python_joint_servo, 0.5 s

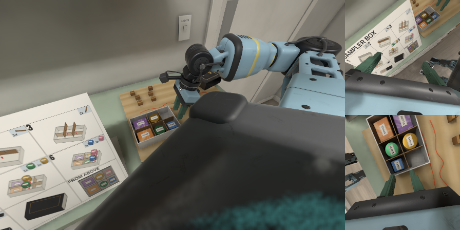R joints 100 89 -81 136 -87 75 -12, 340 -334 995, 13 23 -96, 85 -53 -1, 39. L joints 108 47 -35 139 -77 99 18, 328 146 1232, 41 -45 -80, -90 -32 -28, 110. Torso joints 460. Base. Head -49 49. Camera 131 -59 1374, 43 -50 -76, -76 -65 0
right.servo_j([1.752, 1.562, -1.415, 2.370, -1.512, 1.301, -0.208])
right.gripper.move(0.039)
left.servo_j([1.878, 0.818, -0.619, 2.424, -1.343, 1.728, 0.315])
left.gripper.move(0.110)
torso.move(0.460)
base.move(0.000, 0.000, 0.000)
head.move(-0.861, 0.856)

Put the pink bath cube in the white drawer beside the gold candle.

right.servo_j([1.782, 1.956, -1.451, 2.390, -1.548, 1.257, 0.054])
right.gripper.move(0.055)
left.servo_j([1.869, 0.820, -0.621, 2.426, -1.347, 1.726, 0.313])
torso.move(0.461)
